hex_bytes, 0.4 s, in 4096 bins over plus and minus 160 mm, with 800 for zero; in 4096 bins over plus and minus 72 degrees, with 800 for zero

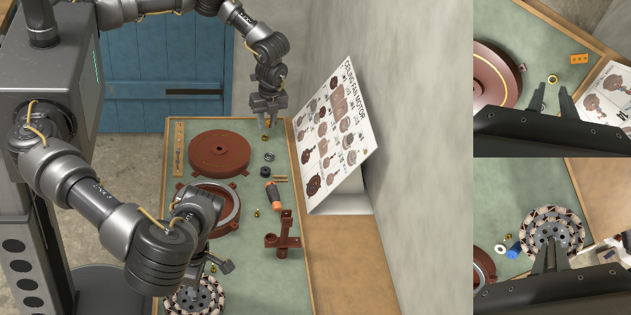R -58 1188 812, 0 100 0, -21 0 -98, 14. L 137 1221 1450, 0 100 0, 96 0 29, 28. Base. Camera 1294, 2 69 73, 100 -4 0

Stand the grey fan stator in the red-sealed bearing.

8067F575B800800800FFF800800800800800800BFC800800800
